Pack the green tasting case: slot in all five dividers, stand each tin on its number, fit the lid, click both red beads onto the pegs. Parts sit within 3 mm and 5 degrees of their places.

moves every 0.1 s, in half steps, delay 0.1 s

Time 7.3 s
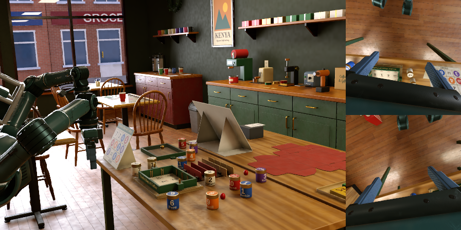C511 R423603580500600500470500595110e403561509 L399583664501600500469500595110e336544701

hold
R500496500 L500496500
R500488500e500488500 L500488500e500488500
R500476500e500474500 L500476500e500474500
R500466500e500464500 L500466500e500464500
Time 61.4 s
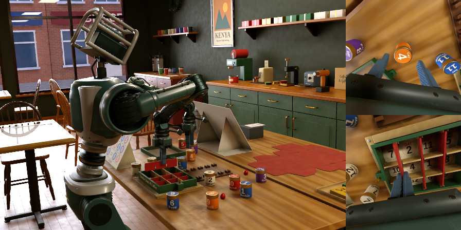C511 R483639685500600500544500410003e518545631 L517638759500600500469500405066e448555755

R500504500
hold
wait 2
R498504498 L500514500
R496508499 L500530502500502500500
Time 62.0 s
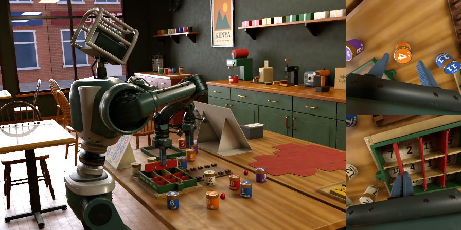C511 R483640685500600500544500410003e518546631 L517638759500600500469500405066e448555755

R496514499 L502538502
R498518500500500502500 L502536500
R500520500 L500526500
R500522500e497510506 L500516500
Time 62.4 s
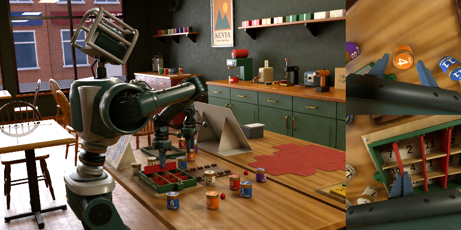C511 R482643685499600500544500410003e518548632 L517646759500600500468500405066e449559754

R498532498e493512511
R498538498e493518511
R498532500e497524506
R498524500e502532500 Le502496498
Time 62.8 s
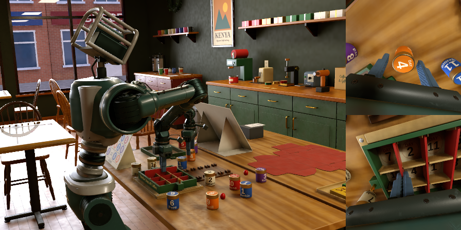C511 R483649685499600500544500410003e517551634 L517648759500600500468500405066e450560754

R498516500e505526495
R498510500e505524495
hold
hold
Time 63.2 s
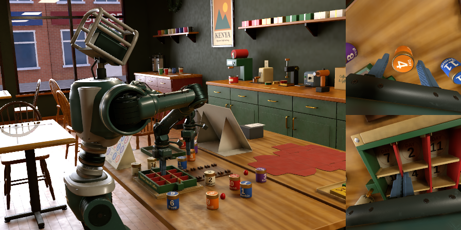C511 R483652685500600500544500410003e518555633 L517647759500600500468500405066e450560754

hold
hold
R500500500500500500500
hold
hold
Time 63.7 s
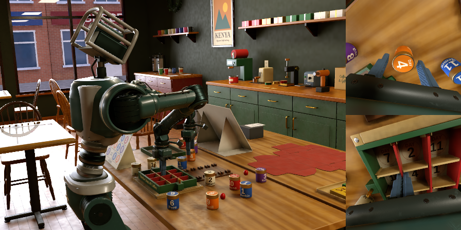C511 R483652685500600500544500410003e518556633 L517647759500600500468500405066e450559754

hold
R500500500500500500513 L500500500498500500476
hold
hold
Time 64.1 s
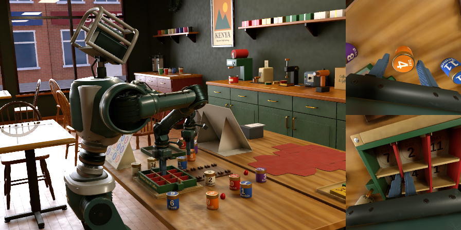C511 R483652685500600500544500410013e518556633 L517647759500600500468500405060e450559754

hold
hold
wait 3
R500478500500500502500 L500478498
R502454500500498502540 L497454492
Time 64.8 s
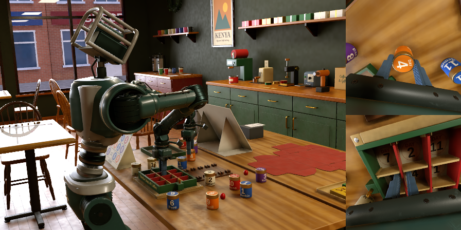C511 R483652685500600500544500410016e518556633 L517648759500600500468500405046e450560754

R517434494500488500540 L488432473
R534428485500478500540 L477424450
R556444479500470500536 L471434429
R575466472500464500500 L465452414500500500500
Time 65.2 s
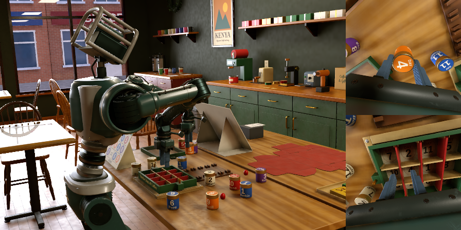C511 R485641684500600500549500413034e521548628 L515637755500600500468500405046e445551757

R584486467500462500500 L460466406
R588494466502462500500 L459474402e490468499
R586500467502462500500 L459482402e501472494
R586502467502462500500 L459488400e509478491
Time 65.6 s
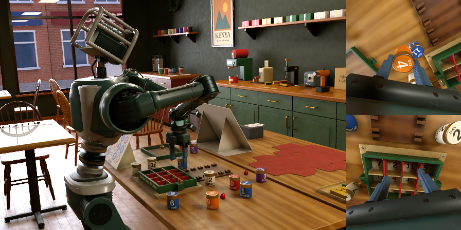C511 R503635677499600500573500431066e528545614 L506626734501600500468500405046e441543758

R586502467500462498500 L459494400e515480488
R588500466500462498500 L459494400
R585502469502466500500 L459496400
R579504470502470500500 L459498400
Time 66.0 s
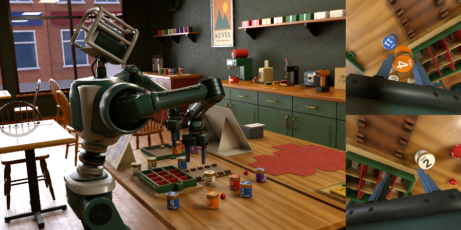C511 R522635669500600500589500455066e532547602 L497624712501600500468500405046e444538755

R556510479500482498500 L459500400
R529516490 L459500402
R510518497 L460502406
R504516499 L465504418e550494453
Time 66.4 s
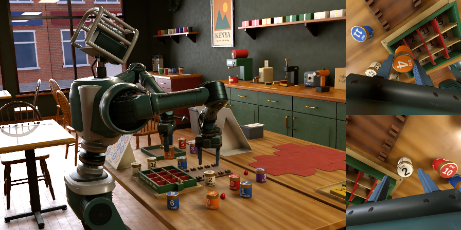C511 R535637664500600500595500467066e533549596 L488624690501600500468500405046e453537748

R500510500 L477510445e538496463
L488516473
L495518491
L500514498
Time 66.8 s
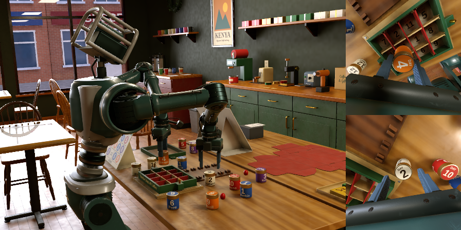C511 R535639664500600500595500467066e533551597 L483626678500600500468500405046e461536741

L500508500
hold
hold
hold
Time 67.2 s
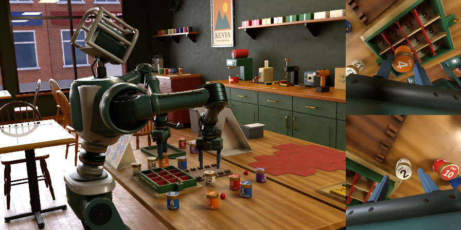C511 R535639664500600500595500467066e533550597 L483628677500600500468500405046e462538740

R500512500 L500514502500498502500
R500526498 L500530502
R500534498 L500546500
R500532498502498500500 L500556498
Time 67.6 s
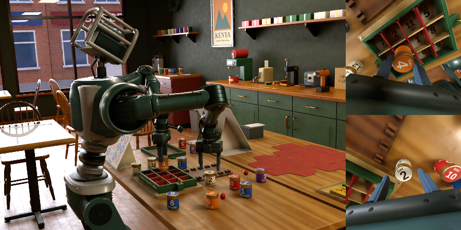C511 R535643664500600500595500467066e533552597 L483633678499600500469500405046e463540740

R500524498 L498556500
R500514500 L498548500
R500508500 L500534500
L500522500
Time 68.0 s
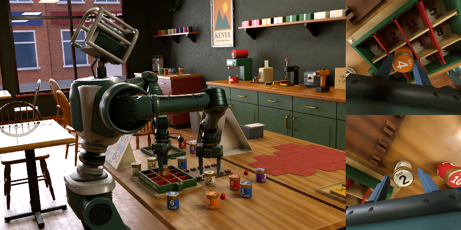C511 R535647663500600500595500468066e533555597 L482644678499600500469500405046e466548739

R500500500 L500512500
L500506500
hold
R500500500500500500476 L500502500500500500514
hold
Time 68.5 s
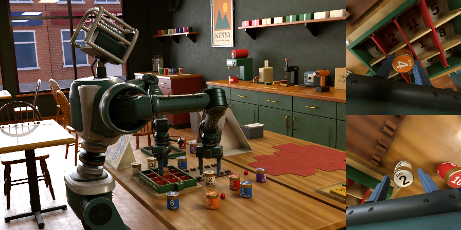C511 R535647663500600500595500468066e533555598 L482646678500600500469500405046e467550738

hold
hold
hold
hold
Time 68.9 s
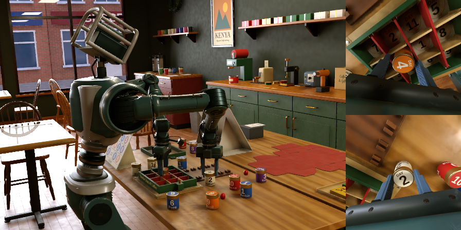C511 R535647663500600500595500468046e533555598 L482647678500600500469500405060e467550738

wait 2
R498480500e500484498 L500480502500500500506
R496456502e499468494 L497458510
R485432508e498458496 L489446536
R470422516e494454503 L480448561e438452550
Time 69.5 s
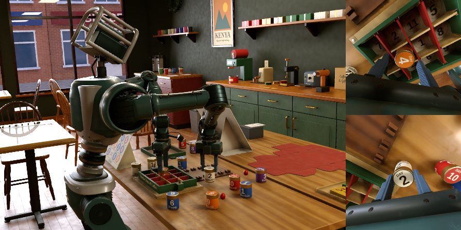C511 R534641664500600501595500468046e533552597 L482641679500600500469500405066e466547740

R449426527 L474464582e419466563
R432442535 L469484591e401506577
R421462541 L468494595e385534579
R417478543 L468500597500502500500e376540569
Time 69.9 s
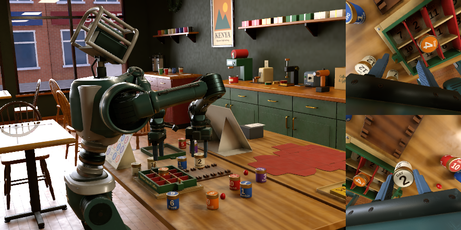C511 R522627670501600501595500468046e532543600 L476634697500600499469499405066e448542753

R413490544 L468502599e375536550
R413496544 L468502597e380530536
R421500541 L471502588e392530522
R434504535 L476504576
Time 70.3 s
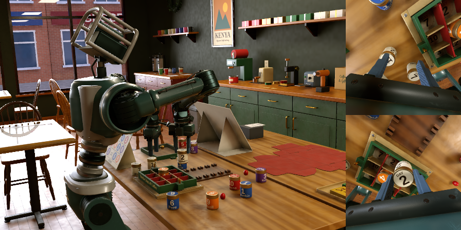C511 R504625680501600501595500468046e527540613 L469634718500600499468499405066e421550765

R460512521 L484512548
R485518508 L495518521
R498518500 L499518506
R500514500 L500514502
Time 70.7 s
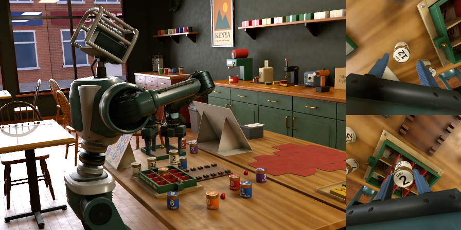C511 R496628684500600501595500468046e524541621 L466637727500600499468499405066e409553767

hold
hold
R502500500
hold
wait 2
